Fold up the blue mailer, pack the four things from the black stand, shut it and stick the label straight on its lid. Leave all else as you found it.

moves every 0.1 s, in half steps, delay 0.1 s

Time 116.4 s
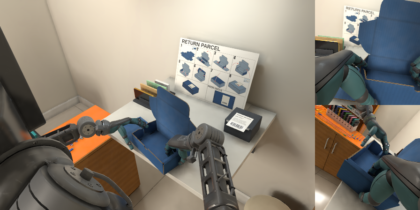C535 R507670395492599508428489568037t517526624i520579626m504577625r487577622e523623289 L469666427569569478450523416096t515513623i522394624m503388624r488393621e344640373

Lm503510502
Rt497527490i500479495m501490497 Li496492496m503510502
Lm503511502
Rt497528490i501477495r500496499 Lm503511502
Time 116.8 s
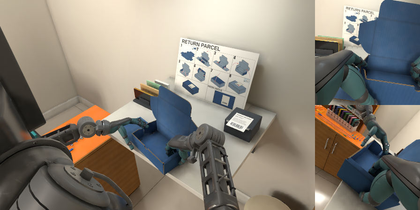C535 R508670395492599507428489568036t517527623i520578625m504577625r488576621e523623289 L469666427569569478450523416096t515513623i522395624m503389624r488393621e344640373

Rt498529490m500489497r500495499 Li496490496m503511503
Rt498530489i500476494m500489496 Lm504511502
Li495489495
Rt498532488i500475494m501489496 Li495489495m504513502
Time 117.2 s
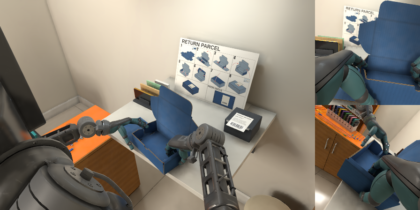C535 R508670395492599507428489568035t517527623i520578625m504576625r487576621e523623289 L469666427569569478450523416096t515513623i522396625m503390624r488393621e344640373

R498500500t498533487m501488496 Li495489495
Li495489495m504514503
Rt498534486i500474493r500495500 Lm504515503
Li494488494
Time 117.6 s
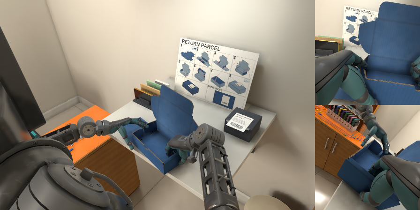C535 R508670395492599507428489568034t517528623i521578625m504576625r487576621e523623289 L469666427569569478450523416096t515513623i522395625m503390624r488393621e344640373

Lm504516502
Rm500487495r501494499 Li494487494
hold
Lm505517502
